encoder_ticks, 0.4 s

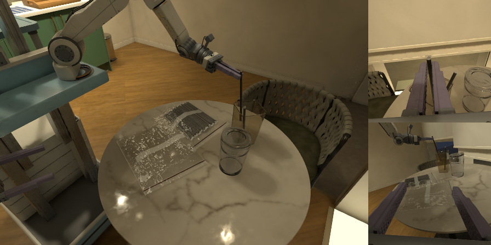R joints 40 53 138 71 82 7, 567 -126 973, 34 94 -7, 89 -35 -29, 80. L joints 46 47 101 119 61 29, 830 484 1035, 98 -9 -19, -9 -100 2, 8. Torso joints 713. Camera 1072 -223 1411, -43 63 -64, 83 56 0
2499,2651,3614,2861,2986,2124,80,2568,2586,3201,3407,2743,2378,8,713

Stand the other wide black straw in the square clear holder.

2499,2651,3614,2861,2987,2124,80,2567,2725,3153,3463,2802,2268,9,713
